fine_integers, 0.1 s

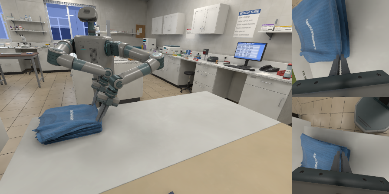R 419 172 83, 29 -35 -89, -53 72 -46, 7. L 608 311 84, 25 -39 -89, -53 71 -46, 7. Base. Camera 1295 719 555, -91 -16 -38, -19 98 4
41941,17207,8253,-9114,27472,-6588,652,60787,31056,8376,-9086,27942,-6914,667,0,0,0

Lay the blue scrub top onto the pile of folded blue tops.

41695,17401,7913,-9153,27475,-6556,442,60614,31318,7918,-9095,27978,-6824,463,-6,3,3
